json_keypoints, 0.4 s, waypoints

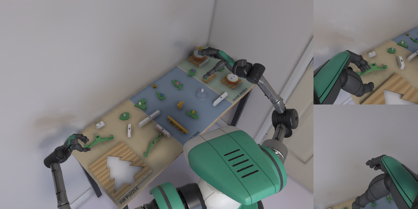R 520 -158 481, 42 75 -51, 90 -25 36, 96, tips 15 -12 123, 21 106 124, 4 106 125, -13 107 122, -28 104 102. L 536 420 152, 2 -60 -80, -100 -3 0, 34, tips 15 -22 124, 23 -71 126, 7 -71 125, -10 -40 66, -21 -40 59. Base. Camera -168 352 1235, 58 -24 -78, -39 -92 0
{"right": {"points": [470.5, -248.2, 543.0, 468.1, -143.5, 460.5, 572.4, -172.8, 502.0], "thumb": [15.0, -12.0, 123.1], "index": [21.1, 105.6, 124.2], "middle": [4.0, 106.3, 125.3], "ring": [-12.5, 106.7, 121.6], "little": [-28.1, 104.4, 102.2]}, "left": {"points": [533.7, 492.2, 248.0, 508.9, 419.0, 152.3, 562.8, 420.8, 152.1], "thumb": [15.2, -21.9, 124.4], "index": [23.4, -70.8, 125.8], "middle": [6.7, -70.8, 125.2], "ring": [-10.2, -40.4, 66.0], "little": [-21.2, -39.5, 59.0]}, "base": [0.0, 0.0, 0.000]}

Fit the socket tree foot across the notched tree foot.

{"right": {"points": [471.1, -249.0, 542.6, 468.7, -144.2, 460.2, 573.0, -173.5, 501.6]}, "left": {"points": [534.1, 491.7, 248.0, 509.3, 418.6, 152.3, 563.2, 420.4, 152.1], "thumb": [15.3, -22.0, 124.4], "index": [23.3, -70.9, 125.8], "middle": [6.7, -70.9, 125.2], "ring": [-10.3, -40.4, 65.8], "little": [-21.6, -39.5, 58.3]}, "base": [1.3, 17.1, -0.020]}
